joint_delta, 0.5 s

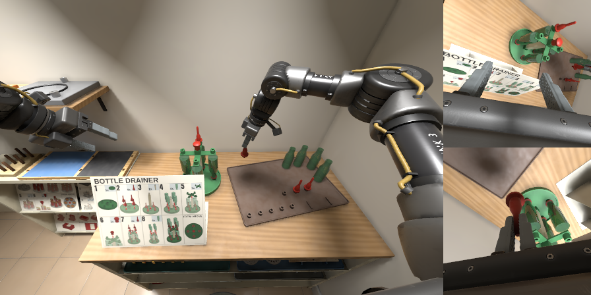R joints 107 28 -104 85 -70 15 94, 621 -192 302, 14 21 -97, -82 57 0, 9. L joints 130 58 -108 118 -61 13 -18, 537 285 434, 44 -37 -82, -1 -91 41, 76. Torso joints 856. Base. Head -9 40. Camera 135 -13 711, 75 -12 -65, -15 -99 0

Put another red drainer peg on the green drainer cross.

R537296456245494633385491 B500500500
